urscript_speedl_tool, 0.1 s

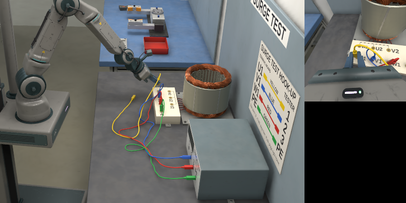R 66 1011 1865, 68 67 29, 33 6 -94, 12. Base. Camera 1115, 2 52 86, 100 -5 0

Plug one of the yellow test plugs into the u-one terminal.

speedl(in_tool([-0.011, -0.002, 0.030, 0.04, 0.10, -0.22]), a=5)
rq_move(255)
set_base([0.000, 0.000, 0.00])
